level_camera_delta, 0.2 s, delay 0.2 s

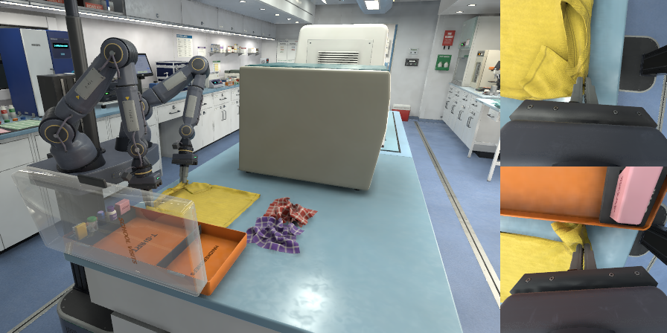R -368 543 1052, 11 99 -4, -97 11 22, 3. L -295 551 1309, -5 90 -44, -92 13 37, 4. Base. Camera 579, 1 34 94, 100 -2 0

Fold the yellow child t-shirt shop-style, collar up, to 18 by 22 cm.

R470503510503500505498 L487501504501500504515 B500500500
